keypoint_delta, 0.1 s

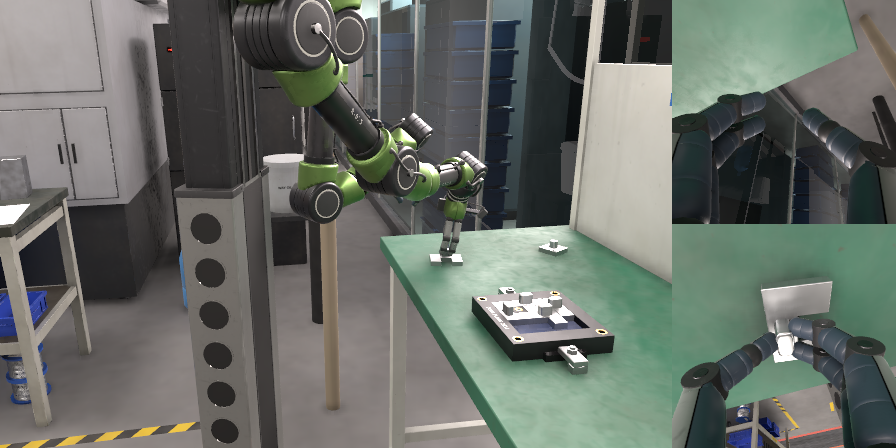R 285 515 1425, -18 98 -7, -8 -8 -99, 8, tips 0 -12 143, 12 12 145, -12 13 145. L 201 418 1596, 26 92 30, -85 6 52, 32, tips 0 25 146, 12 -24 146, -12 -24 147. Base. Camera 549, -1 29 96, 100 2 0

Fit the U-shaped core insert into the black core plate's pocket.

R500486500500499493501500509t500525486i500478489m500479490 L500500500496501502504500498t500501500i500500500m500500500 B500500500
